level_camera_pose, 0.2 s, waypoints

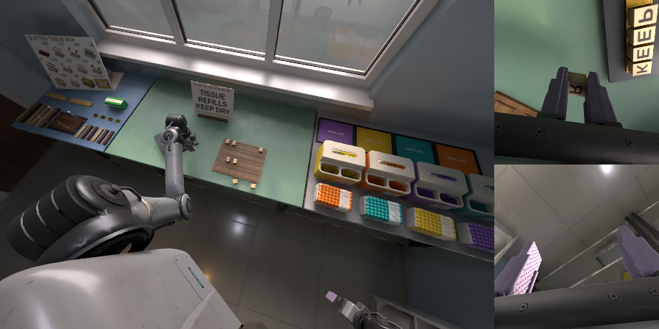R 346 765 -236, 0 100 0, -71 0 71, 94. L -302 782 453, 0 100 0, -18 0 98, 23. Base. Head 45 66. Camera 1652, 0 91 41, 100 0 0
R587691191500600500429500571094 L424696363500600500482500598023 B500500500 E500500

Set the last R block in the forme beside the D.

L408696364500600500466500594000
